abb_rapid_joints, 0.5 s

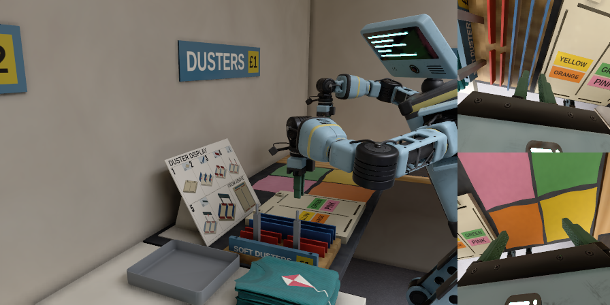R joints 135 47 -100 89 -76 94 -139, 545 -291 252, 0 1 -100, 0 -100 -1, 110. L joints 97 69 -65 113 87 -100 43, 446 369 159, 0 0 -100, 1 -100 0, 20. Torso joints 419. Base. Camera 79 1514 551, 46 -86 -21, -88 -47 -1
T_ROB_R: MoveAbsJ [135.0,46.5,-100.4,88.7,-76.2,94.1,-138.5], vmax, fine, tool0;
T_ROB_R: g_MoveTo 110.0;
T_ROB_L: MoveAbsJ [97.0,68.7,-65.1,113.1,86.8,-99.8,43.4], vmax, fine, tool0;
T_ROB_L: g_MoveTo 20.3;
Set_torso [418.9];
Set_base [0.0,0.0,0.0];

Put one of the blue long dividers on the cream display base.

T_ROB_L: MoveAbsJ [91.4,67.8,-67.3,110.8,81.6,-93.5,41.6], vmax, fine, tool0;
Set_base [0.1,0.1,0.0];
